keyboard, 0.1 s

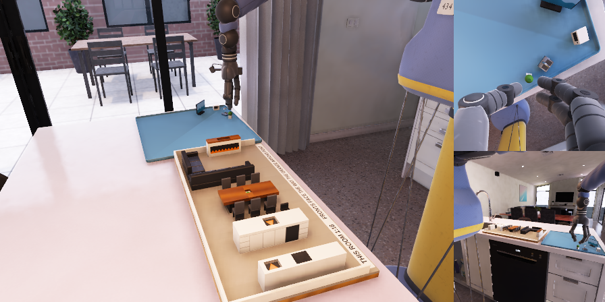R 5 438 1332, 1 100 3, 26 -3 97, 24, tips 0 -24 176, 15 23 178, -15 23 178. Base. Camera 515, -1 45 89, 100 3 0

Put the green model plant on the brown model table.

> f3 B 0 0 -0.1
